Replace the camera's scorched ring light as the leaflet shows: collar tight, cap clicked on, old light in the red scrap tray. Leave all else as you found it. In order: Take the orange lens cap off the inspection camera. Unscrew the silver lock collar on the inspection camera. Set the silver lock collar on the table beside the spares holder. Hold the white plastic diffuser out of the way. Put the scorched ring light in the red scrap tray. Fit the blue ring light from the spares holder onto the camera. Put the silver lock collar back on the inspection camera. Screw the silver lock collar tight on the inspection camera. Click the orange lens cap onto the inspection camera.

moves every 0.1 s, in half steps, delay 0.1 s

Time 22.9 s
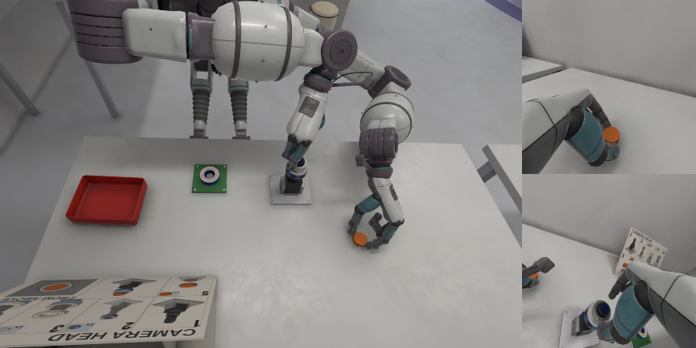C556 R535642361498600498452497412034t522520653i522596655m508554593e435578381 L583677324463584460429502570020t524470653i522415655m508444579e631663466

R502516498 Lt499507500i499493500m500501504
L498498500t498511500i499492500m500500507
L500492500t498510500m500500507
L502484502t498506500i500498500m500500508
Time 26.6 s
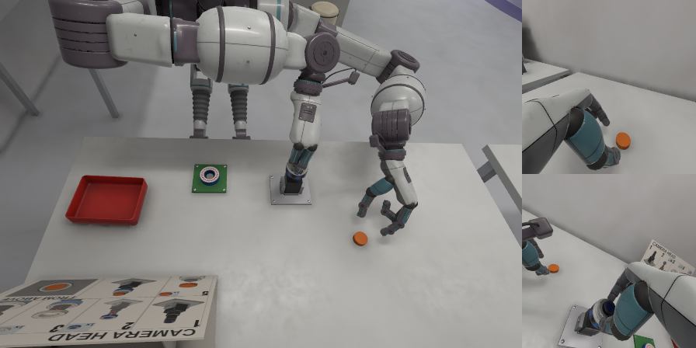C556 R535644361499600496494496400020t522531653i522588655m509554584e422579379 L589668332463584460429502570031t522478653i522407655m509446593e636652475

R500498500500430498500m500500496
R500498500502442498500
R502498500502460498500 L502500500
Rm500501498
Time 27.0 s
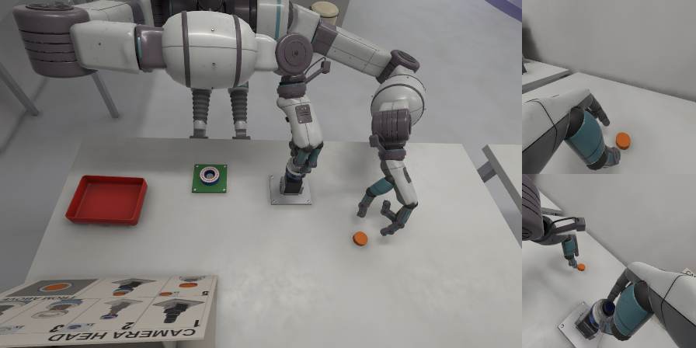C556 R535644361500600497535497406020t521531653i522588655m509554580e410584377 L589668331463584460429502570031t522478653i522407655m509446593e636652475

R502500502500496498500
hold
hold
Rt502517496i503482496
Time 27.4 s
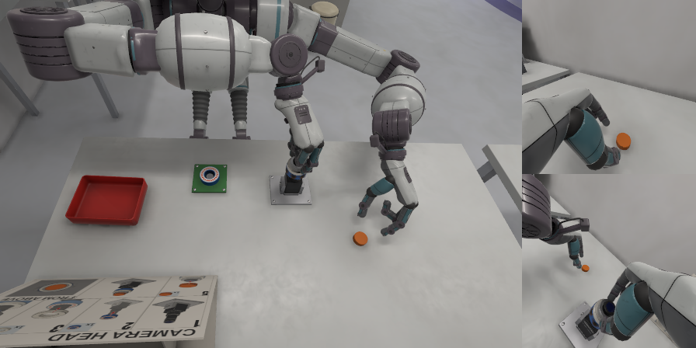C556 R535644361501600496537496407020t521531653i522588655m509555579e408585377 L589668332463584460429502570031t522478653i522407655m509446593e636652475

Rt500499500i500499500
Ri500501500
hold
Rt501500500
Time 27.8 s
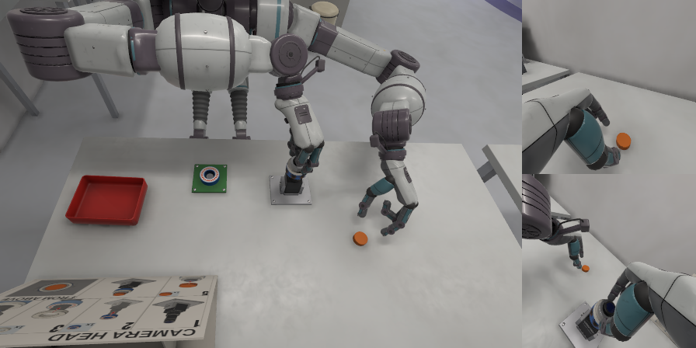C556 R535644361501600497537496407024t521529653i522591655m509555579e409585377 L589668332463584460429502570031t522478653i522407655m509446593e636652475

R500500500t501499500i500500499
Rt501495500i500504500m500500501
Rt500490500i499508500m500499507
Rt500492500m500500507
Rt500496500i500502500m500500507
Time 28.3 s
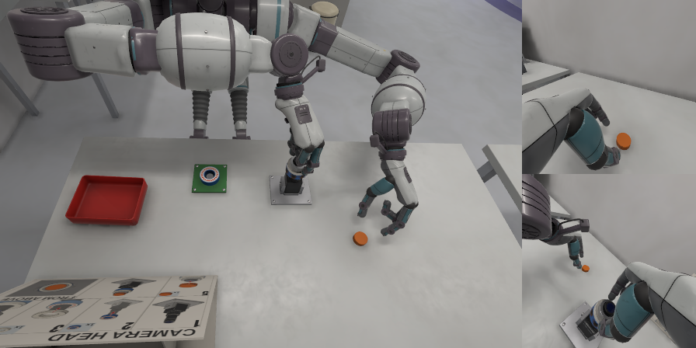C556 R535644361501600497536496407033t521522653i521596655m509554583e409585377 L589668332463584460429502570031t522478653i522407655m509446593e636652475

Ri500498500m500500507
Rm500500506
R494500506m500500505
R484500516
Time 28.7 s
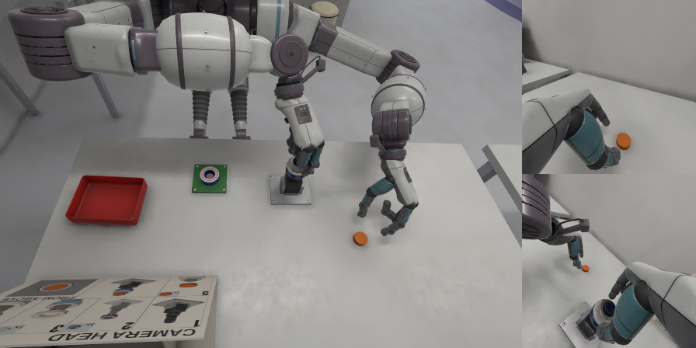C556 R535644361501600497536496407035t522520653i521596655m509554591e408585377 L589668332463584460429502570031t522478653i522407655m509446593e636652475

R489500530
R515498540
R536500555e546484503
R544500571i502487500e556480506
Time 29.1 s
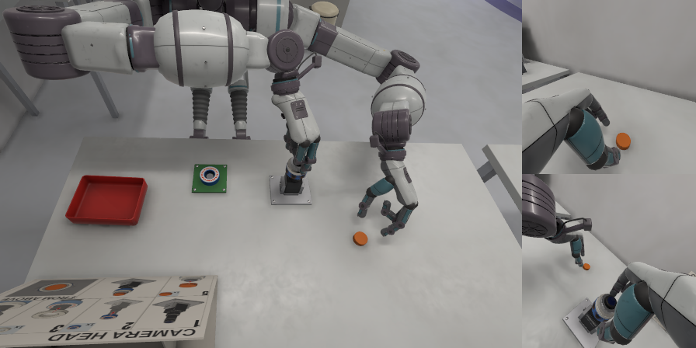C556 R535644367502600497536496407041t522520653i520607655m509554593e411583378 L589668331463584460429502570031t522478653i522407655m509446593e636652475

R516500567i502483499e528480507
R471498539i501490499e482488505
R438498494i499500500e440500502
R431500458i499504501
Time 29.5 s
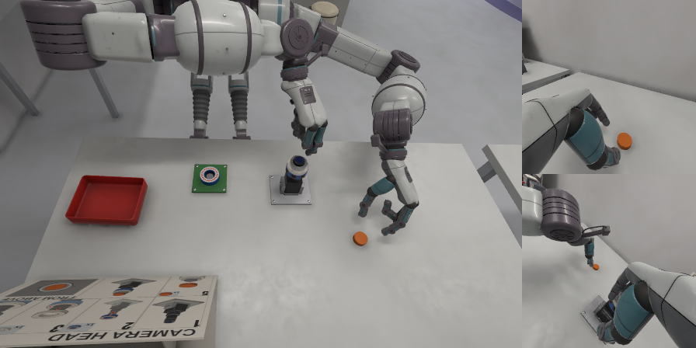C556 R537644377501600496536496407033t522520653i522592654m509554593e413580379 L590668332463584459429502570031t522478653i522407655m509446593e636652475

R444500436
R456500423i498511501
R486502430i497518502
R529502457i498518501
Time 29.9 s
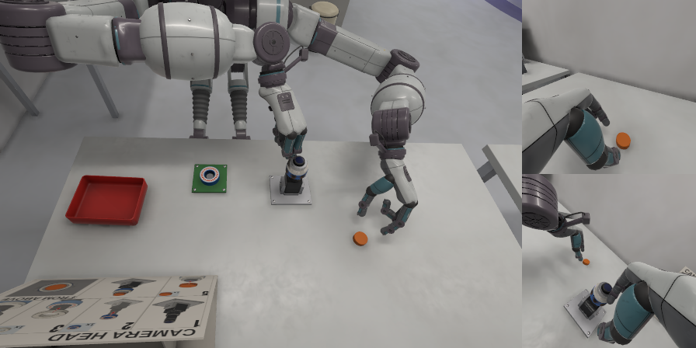C556 R524644365502600497536496407032t521520653i522591655m509554593e398584379 L589667332463584459429503570031t522478653i522407655m509446593e636652475

R560502502i500503500
R569498540i501498500
R558498564i501496500
R546500577i501490500
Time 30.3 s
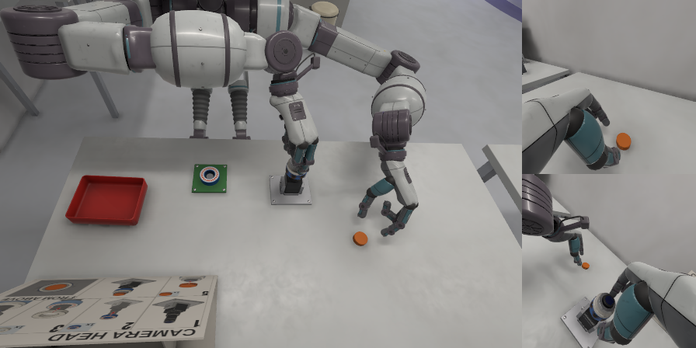C556 R535644366501600497536497407040t521520653i520606655m509554593e411583378 L589668331463584460429502570031t522478653i522407655m509446593e636652475

R514500566i501486499
R473498537i500492499e480486505
R442498496i500499500
R433500460i500502500
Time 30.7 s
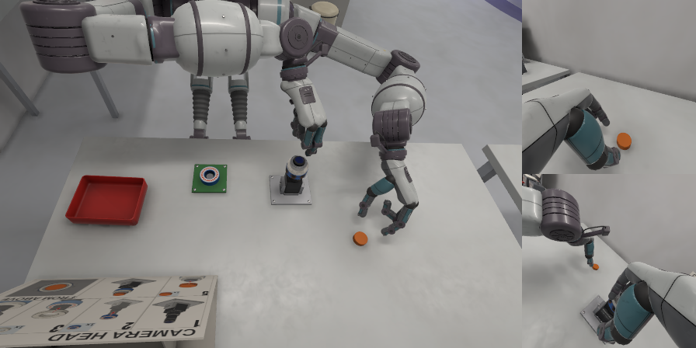C556 R535644377501600496536496407034t521520653i522593654m509554593e410581379 L590668332463584459429502570031t522478653i522407655m509446593e636652475

R440502436
R452502421i498510501
R484502429i497518503
R531504457i497517502 L502504496500500500500
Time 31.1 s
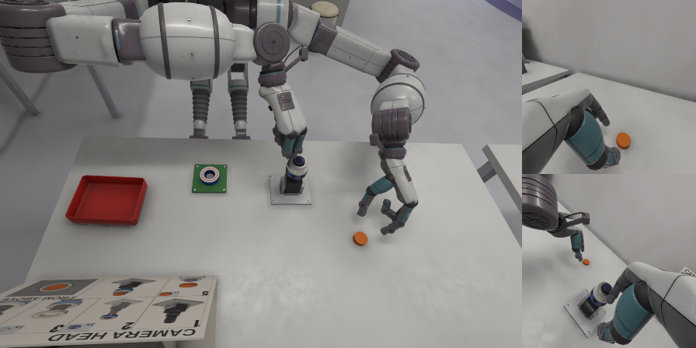C556 R524644365502600496536496407033t521520653i522591654m509554593e398584379 L589667332463584459429503570031t522478653i522407655m509446593e636652475

R562502502i499503500
R569498540i500497500
R558498564e566482502
R546498577i501490500e560478506
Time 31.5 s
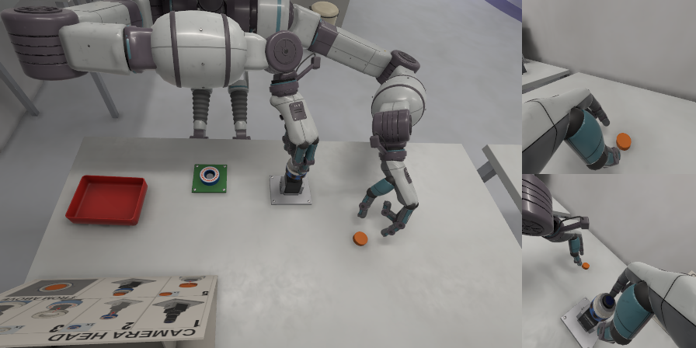C556 R535644366501600497536497407040t521520653i520606655m509554593e411583378 L590668331463584459429503570031t522478653i522407655m509446593e636652475

R514498568i502486499e528480507
R471498537i501492499
R440500496i500499500 L498500500
R433500460i500502500
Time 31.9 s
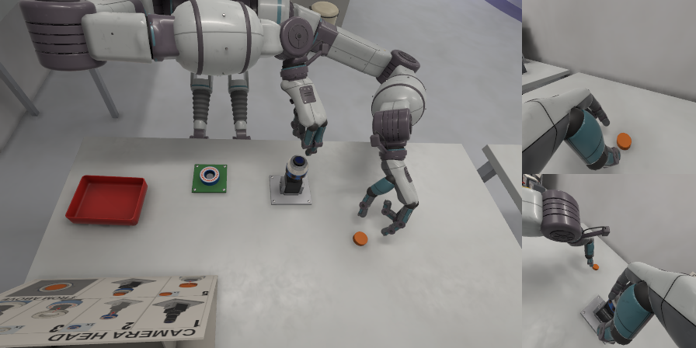C556 R535644377501600496536496407034t521520653i522593654m509554593e410581379 L590668332463583459429503570031t522478653i522407655m509446593e636652475

R442500436
R452502421i498510501
R484502427i497518502
R531504457i497518502
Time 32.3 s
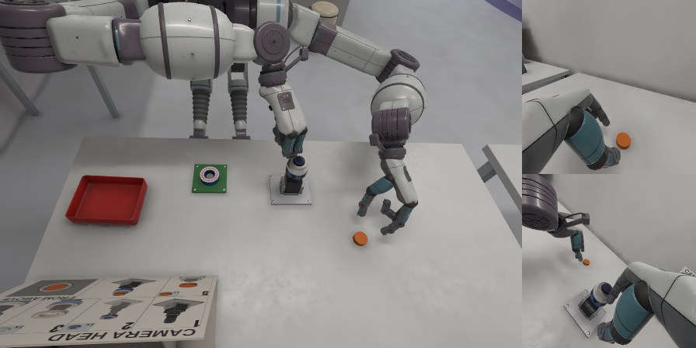C556 R524644365502600496536496407032t521520653i522591654m509554593e398584378 L589667332463584459429503570031t522478653i522407655m509446593e636652475

R562502502i499503500
R569498542i500498500
R558498566i501496500e566482502
R546500577i501491500e560478506
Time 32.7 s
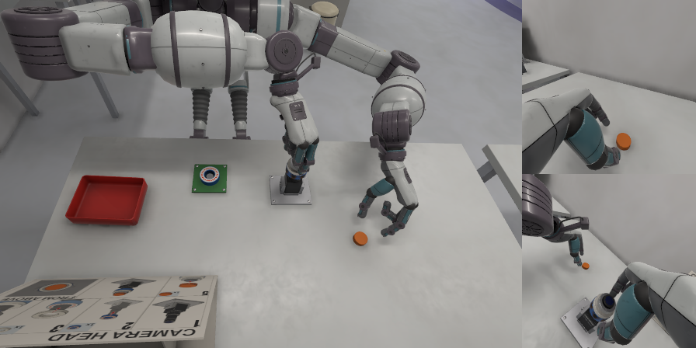C556 R535644366501600497536497407040t521520653i520606655m509554593e411583378 L590668331463584459429503570031t522478653i522407655m509446593e636652475

R514498566i501486500
R471498537
R440500496i500499500
R431500460
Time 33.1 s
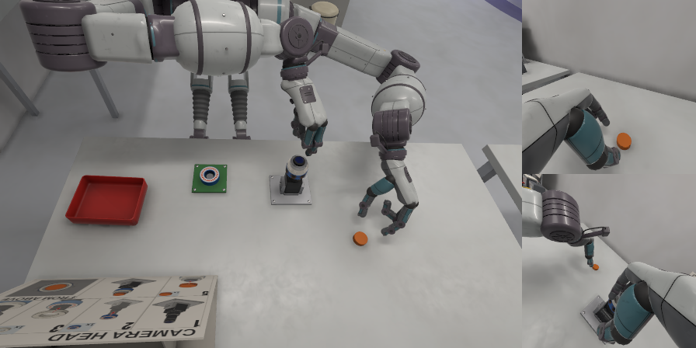C556 R535644377501600496536496407034t522520653i522594655m509554593e410581379 L590668332463583459429503570031t522478653i522407655m509446593e636652475

R442500436i500502500
R452502421i498510501
R484502427i497518502
R531504457i498518501
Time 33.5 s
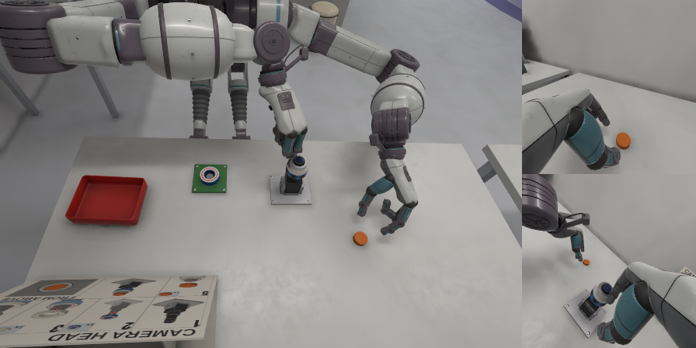C556 R524643365502600496536496407032t521520653i522591655m509554593e398585378 L589667332463584459429503570031t522478653i522407655m509446593e636652475

R562502502i500503500e558490496
R569500540i500498500
R558496564i500495500
R546498577i501491500
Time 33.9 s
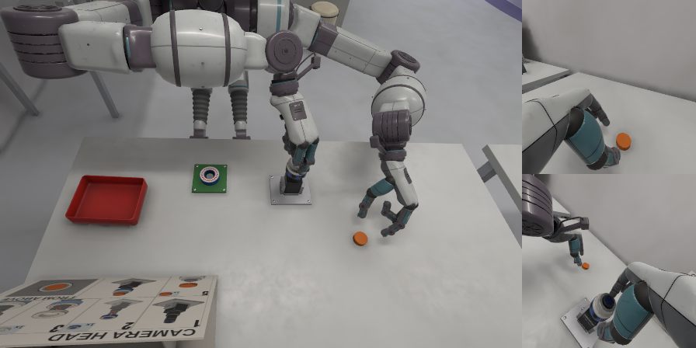C556 R535644366501600497536497407040t521520653i520606655m509554593e411583378 L590668331463584459429503570031t522478653i522407655m509446593e636652475

R514500566i502486500
R471500537i501492499
R440500496i500499500
R431500460
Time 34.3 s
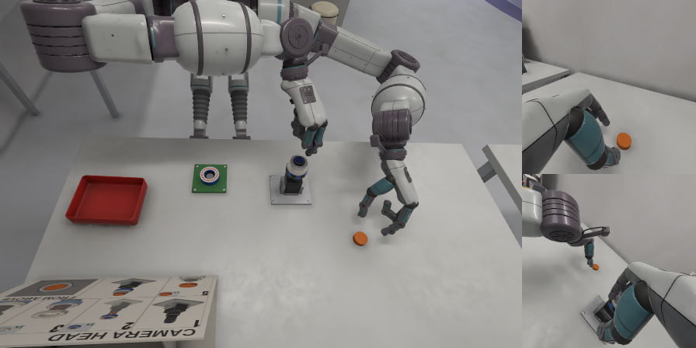C556 R535644377501600496536496407033t521520653i522593654m509554593e410581378 L590668332463583459429503570031t522478653i522407655m509446593e636652475

R442500436i500503500
R452502421i498510501
R484504427i497518502
R529504457i497519501e522500497
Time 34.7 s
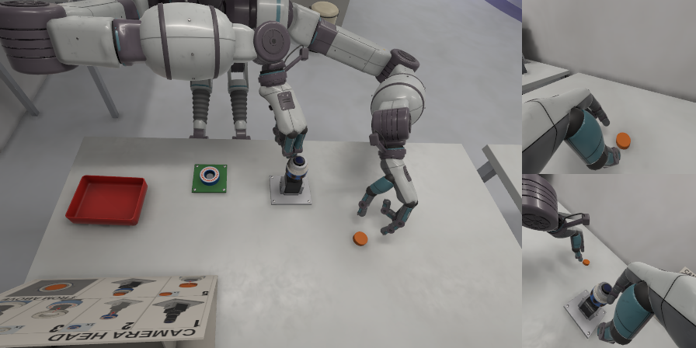C556 R524643365502600496536496407032t521520653i522591654m509554593e398585378 L589667332463584459429503570031t522478653i522407655m509446593e636652475

R562502502i499504500
R569496542i500498500
R558498566i501495500
R546500575i502490500
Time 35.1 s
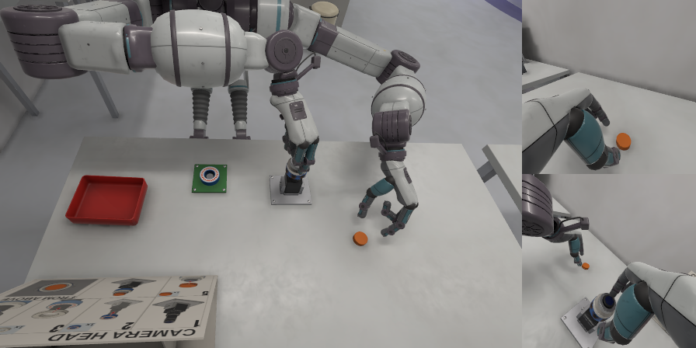C556 R535644367501600497536497407040t521520653i520607655m509554593e411583378 L590668331463584459429503570031t522478653i522407655m509446593e636652475

R514500564i502485500
R471498537i500493500
R440498496i499500500
R431500460
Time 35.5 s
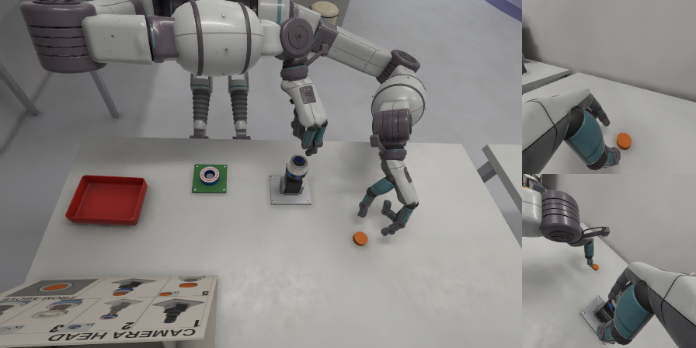C556 R537644377501600496536496407034t522520653i522593655m509554593e413581378 L590668332463584459429503570031t522478653i522407655m509446593e636652475

R449502452
R473502467i498510501
R494504484i497516501
Ri497519501
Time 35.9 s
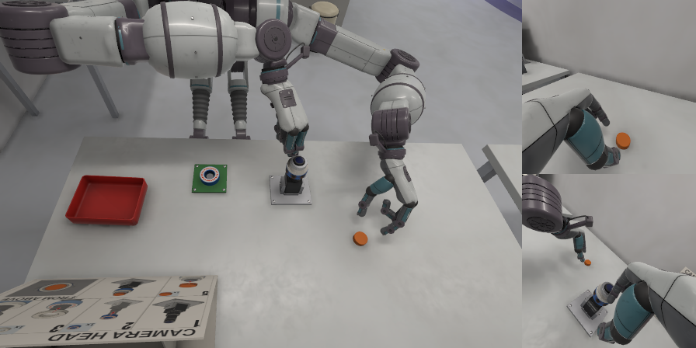C556 R526643371502600497537496407028t521520653i523583653m509554593e401583378 L589668332463584459429503570031t522478653i522407655m509446593e636652475

Ri497521501
Ri497524501
Ri497525501
Ri497526501
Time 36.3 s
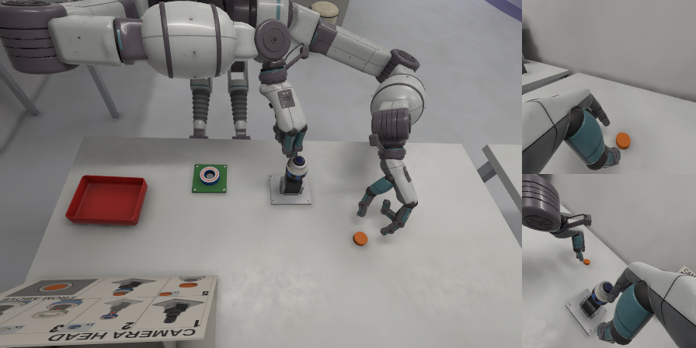C556 R526643372501600497536496407030t521520653i523586653m509554593e401583379 L589667332463584459429503570031t522478653i522407655m509446593e636652475

Ri497527501
R510504490i497528500
R505504470i497527499
R494504444i498525499e478508501
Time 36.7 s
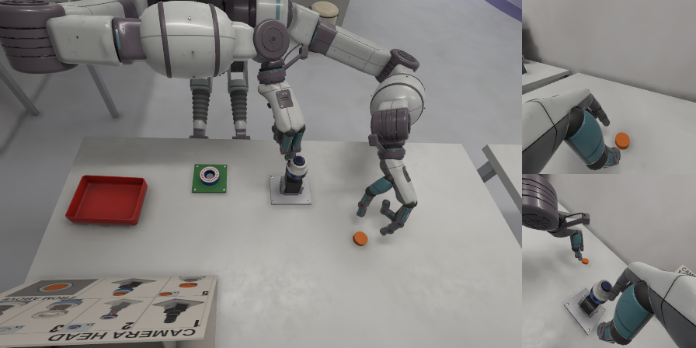C556 R524643371501600496535496406034t521520653i521595655m509554593e400583379 L588667332463584459429503570031t522478653i522407655m509446593e636652475

R512504444
R537500471i501491501
R560498512i502481501
R565498542i502482501
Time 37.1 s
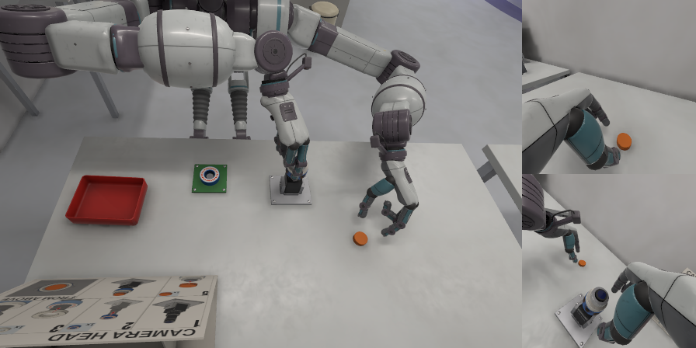C556 R529644362501600497536497407042t521520653i520610655m509554593e405584378 L589668331463584459429503570031t522478653i522407655m509446593e636652475

R556500558i501490500
R544500563i501489500
R510500562i501488499
R472498555
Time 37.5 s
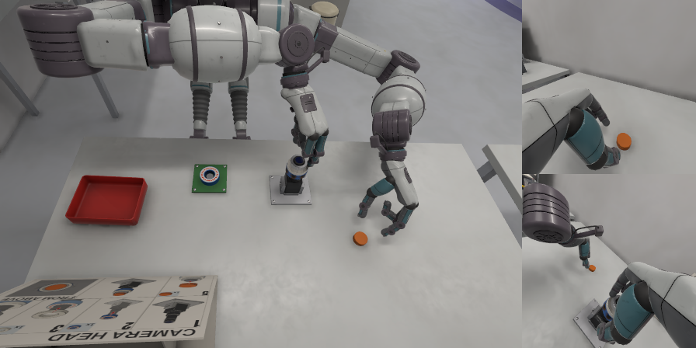C556 R539644372501600497536497407036t522520653i521598655m509554593e414582378 L590668331463584459429503570031t522478653i522407655m509446593e636652475

R453500521i500499500
R457500479i500502501
R461502457
R461502459
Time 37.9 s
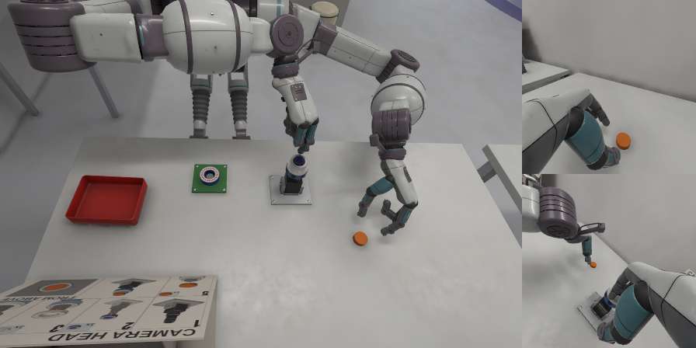C556 R532643376502600496537496407032t521520653i523589654m509554593e407582378 L589668332463584459429503570031t522478653i522407655m509446593e636652475

R457502453i498510500e450508502
R460504441i497515501e456510503
R490504434i497519501e482508499
R528504441i498512500
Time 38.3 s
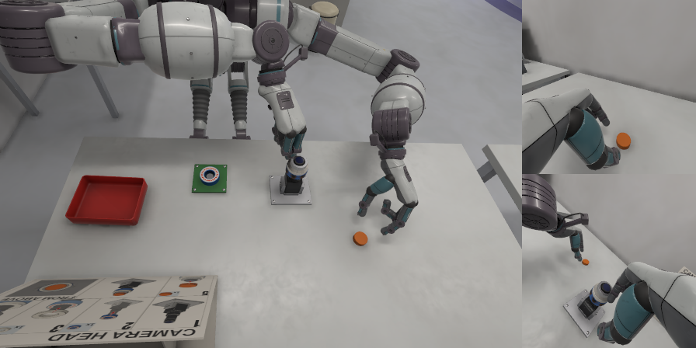C556 R523643366502600496536496407034t521520653i521595655m509554593e398584379 L589668332463584459429503570031t522478653i522407655m509446593e636652475

R547500479i501500500
R543498523i501496500
R539498543i501495500
R539498539
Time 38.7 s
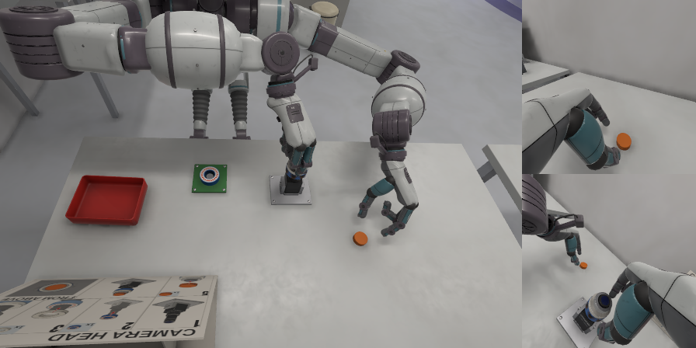C556 R532644364501600497536497407038t522520653i521602654m509554593e407584378 L590668331463584459429503570031t522478653i522407655m509446593e636652475

R541500545i501490500
R538500555i501486500
R508500560i500487500
R472500555i500496500
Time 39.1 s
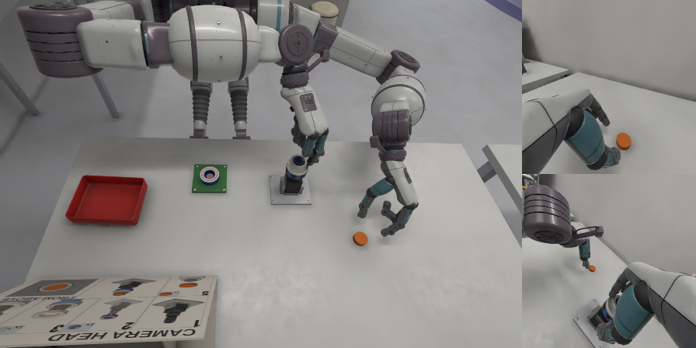C556 R540644373501600497537497407034t522520653i522595654m509554593e415582378 L589668332463584459429503570031t522478653i522407655m509446593e636652475

R455500521i500501500
R459500479i500503500
R461502457i500503500
R459502459
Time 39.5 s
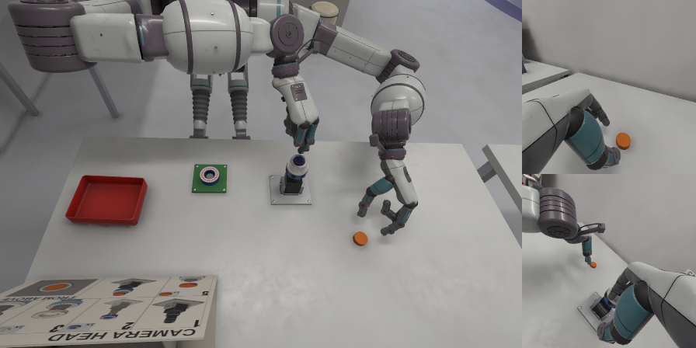C556 R532643375502600496536496407032t521520653i523590654m509554593e407582378 L589668332463584459429503570031t522478653i522407655m509446593e636652475

R457502453i498510501e448508502
R460502441i497516502e454504505
R490504436i497518502e482508499
R530504441i498511500
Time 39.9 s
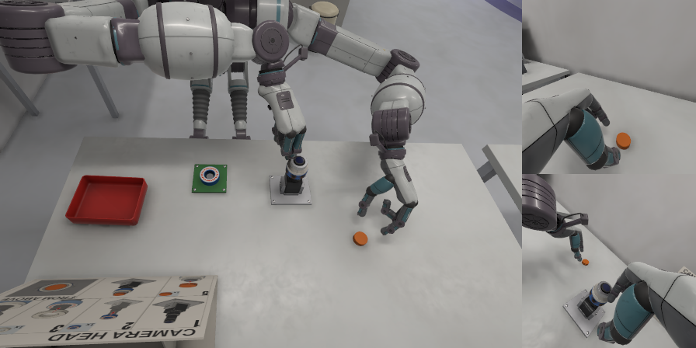C556 R523643366502600496536496407035t521520653i521596655m509554593e398584379 L589668332463584459429503570031t522478653i522407655m509446593e636652475

R557500468i500499500
R562496494i501496500
R544496507i501495500
R520498505
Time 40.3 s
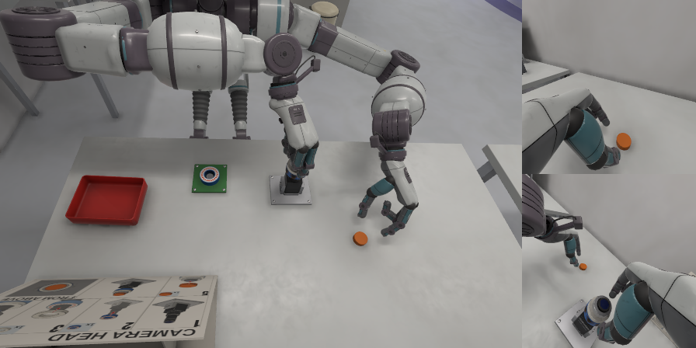C556 R534643361501600497536497407036t522520653i521598655m509554593e409584377 L590668332463584459429503570031t522478653i522407655m509446593e636652475

hold
hold
Ri500499500
Rt500504500i500496500
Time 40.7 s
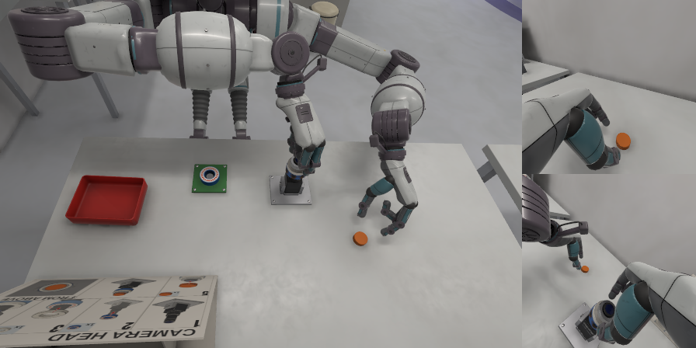C556 R535643361501600497536497407035t522520653i522596655m509554593e409584377 L589668331463584459429503570031t522478653i522407655m509446593e636652475

Ri500495500
Rt500504500i500495500
Rt500504500i501495500
Rt500504500i501495500
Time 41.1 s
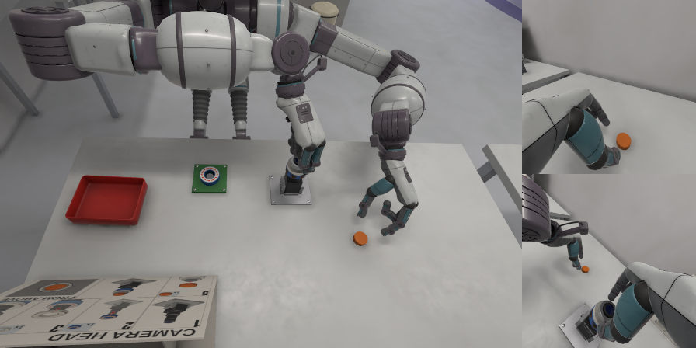C556 R535643361501600497536496407029t521523653i522592655m509554593e409584377 L589668332463584459429503570031t522478653i522407655m509446593e636652475

Rt500504500i501495500
Rt500504500i500495500
Rt500504500i499500500
Rt500503499i500496499m500500499
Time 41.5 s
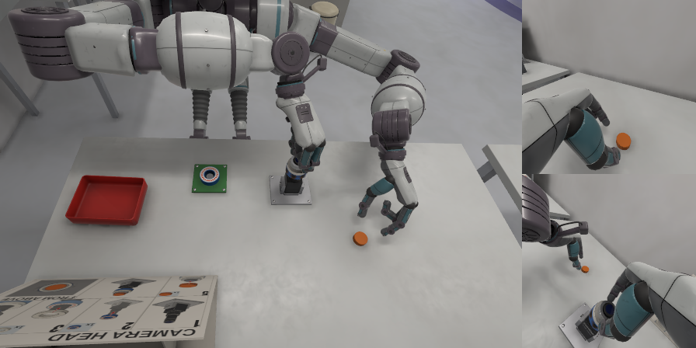C556 R535643361501600497536496407023t522527653i522587655m509554593e409584377 L589668332463584459429503570031t522478653i522407655m509446593e636652475

Rt500508498i501490498m500500496
Rt501513497i502484496
Ri502485497m500500496
R500500500500494500500t501514498i502485497m500500496
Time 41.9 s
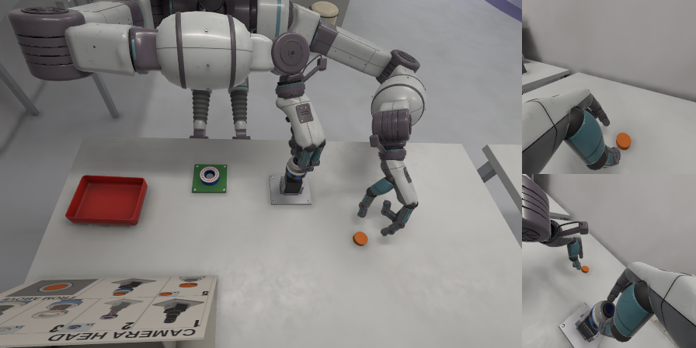C556 R535643361501600497536496407021t521528653i522586655m509554589e409585377 L589668332463584459429503570031t522478653i522407655m509446593e636652475

R500498500500488500500m500500496
R500498500500480500500m500500496
R498498500500474500500t501514497m500500496
R498498500500470500500
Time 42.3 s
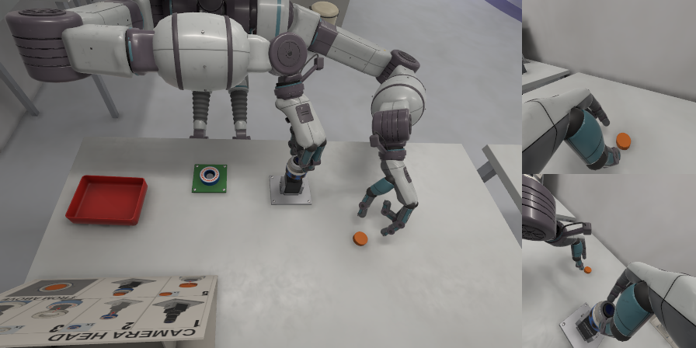C556 R535643361501600497546496411021t521528653i522586655m509555584e406587377 L589668332463584459429503570031t522478653i522407655m509446593e636652475

R500496500500470500500m500500496
R500496500500474498500
R500498500502478498500
R498500500502486500500m500501498
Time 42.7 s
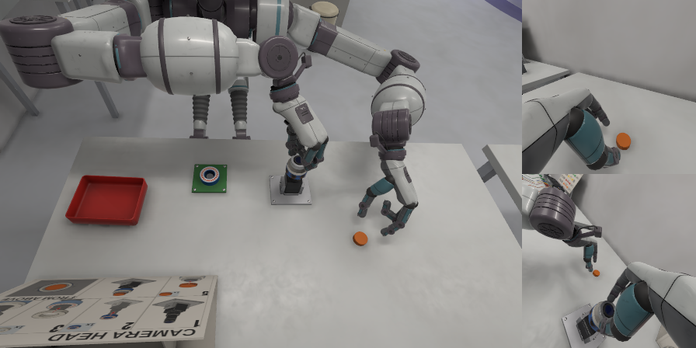C556 R535642361502600497562496422021t521528653i522586655m509555580e401590376 L589668332463584459429503570031t522478653i522407655m509446593e636652475

R500498498500494500500
hold
R500500500
hold
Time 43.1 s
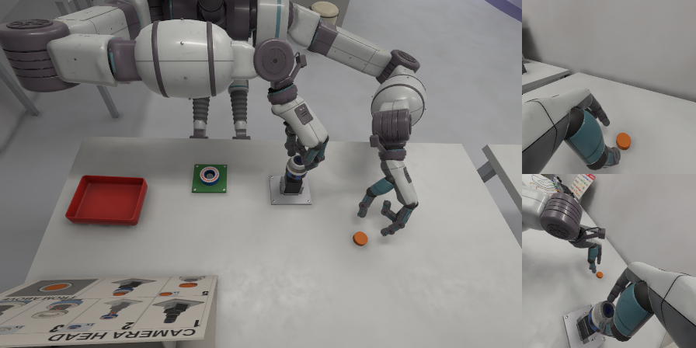C556 R535642361502600497566496425022t521529653i522586655m509556578e400590376 L589668332463584459429503570031t522478653i522407655m509446593e636652475

hold
R500488500 Lt500502500i500498500
R498474500 L498498500t500506500i500494500
R484460496 L494492504500504500500t500509500i500492500
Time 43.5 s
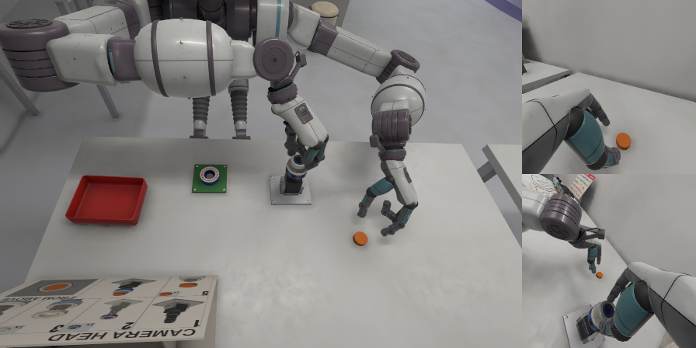C556 R535640361502600497566496425022t521529653i522586655m509556578e400589376 L589668331463584459429503570034t521479653i522404655m508446593e636652475

R466456489e468476513 L486484510500506500500t500507500
R435468480500502500500 L474468515500512500500
R409490473 L461454521500518500500
R397516467502504500500 L449440526500524500500
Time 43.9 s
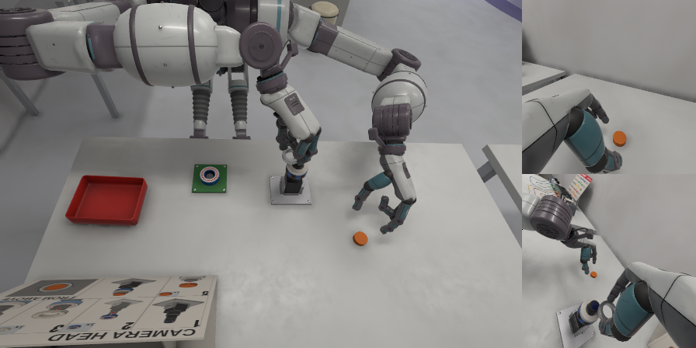C556 R526634358502600497565496425022t521529653i522586655m509556578e394587378 L585664334461584462433503574044t521486653i522399655m508446593e637651476

R405538469502504500500 L441432530500526500500
R427566476502504500500e428540512 L439428534500528500500
R450588484500504500500e450542506 L439430536500530500500
R470604489500504502500 L437434542502532502500
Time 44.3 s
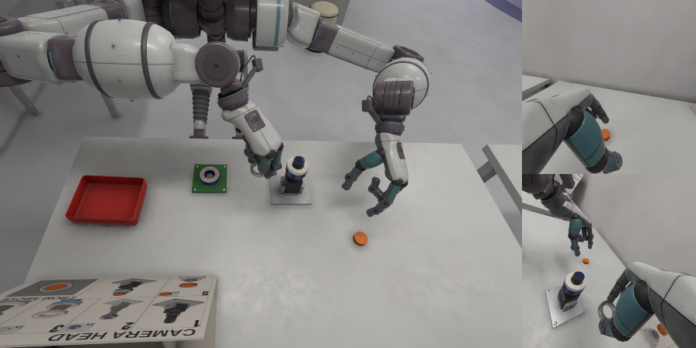C556 R507646352503600497563496423022t521529653i522586655m509556578e373596382 L571648342454584470450504587044t521486653i522398655m508446593e637646475

R482608493500504502500 L435442548502532502500
R488606496 L434454556500532502500
R488600498500502500500 L436466562500532500500e508476516
R492580498500502500500 L442478562500528500500
